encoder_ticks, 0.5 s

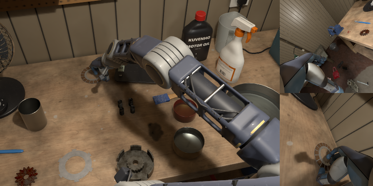R joints 60 77 -15 53 59 20 -55, 533 -791 10, 1 -2 -100, 59 -81 2, 20, tips 14 17 90, 14 62 91, 5 37 62, -9 34 56. L joints -35 16 -1 118 -55 24 81, 630 -101 274, 0 0 -100, -100 0 0, 81, tips 13 10 103, 18 -89 104, 3 -89 105, -11 -90 102. Torso joints 661. Camera 557 51 857, -14 -64 -75, -98 21 0
2726,2923,1880,2655,2720,2271,1419,20,14,17,90,14,62,91,5,37,62,-9,34,56,1649,2231,2041,3387,1421,2324,2974,81,13,10,103,18,-89,104,3,-89,105,-11,-90,102,661

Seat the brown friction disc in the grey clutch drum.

2726,2937,1882,2645,2720,2266,1423,20,14,17,90,14,62,91,5,37,62,-9,34,56,1649,2231,2041,3387,1421,2324,2974,81,13,10,103,18,-89,104,3,-89,105,-11,-90,102,661
